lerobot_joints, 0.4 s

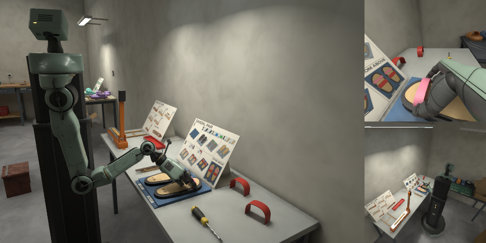R joints -74 2 119 -27 -75 85, 300 514 51, -1 66 -75, 100 0 -1, 60, tips 20 2 149, 19 109 150, 8 54 76, -13 51 67. Torso joints 563. Base. Camera 1203 -54 644, -84 48 -26, 50 87 1
{"j1.pos": -74.3, "j2.pos": 1.6, "j3.pos": 119.1, "j4.pos": -26.7, "j5.pos": -74.8, "j6.pos": 85.0, "grip.pos": 52, "thumb_x.pos": 19.9, "thumb_y.pos": 2.4, "thumb_z.pos": 149.0, "index_x.pos": 18.8, "index_y.pos": 109.0, "index_z.pos": 150.3, "middle_x.pos": 8.0, "middle_y.pos": 53.6, "middle_z.pos": 76.2, "ring_x.pos": -13.3, "ring_y.pos": 51.3, "ring_z.pos": 67.0, "t1.pos": 562.7, "forward.pos": 0.0, "left.pos": 0.0, "turn_left.pos": 0.0}

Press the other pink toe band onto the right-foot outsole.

{"j1.pos": -74.3, "j2.pos": 1.4, "j3.pos": 118.6, "j4.pos": -26.8, "j5.pos": -74.2, "j6.pos": 85.4, "grip.pos": 40, "thumb_x.pos": 20.0, "thumb_y.pos": 1.4, "thumb_z.pos": 149.1, "index_x.pos": 18.1, "index_y.pos": 109.1, "index_z.pos": 150.4, "middle_x.pos": 8.1, "middle_y.pos": 53.2, "middle_z.pos": 76.4, "ring_x.pos": -13.3, "ring_y.pos": 51.3, "ring_z.pos": 66.9, "t1.pos": 562.8, "forward.pos": 0.0, "left.pos": 0.0, "turn_left.pos": 0.0}
